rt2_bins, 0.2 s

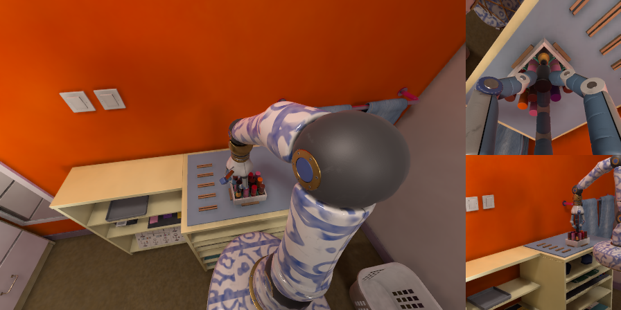R 386 47 994, 0 0 -100, 97 25 0, 17, tips 0 -17 146, 14 8 146, -14 8 146. Base. Camera 19 137 1551, 67 -12 -73, -18 -98 0

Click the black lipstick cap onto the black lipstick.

0 129 129 115 127 130 128 251 128 125 130 131 130 131 125 129 131 128 128 128
